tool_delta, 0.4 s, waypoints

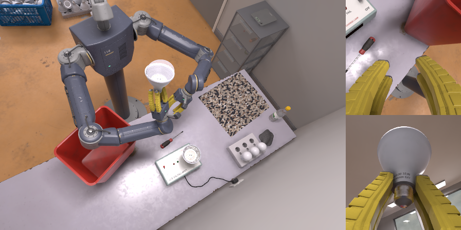R 31 782 456, -21 -88 43, 42 31 85, 31. L 130 1103 494, -47 81 -35, -88 -45 16, 41. Camera 1473, 12 91 39, 99 -13 0

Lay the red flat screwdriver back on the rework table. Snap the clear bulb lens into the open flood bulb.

R500500500500500500491 L511566394488523467497
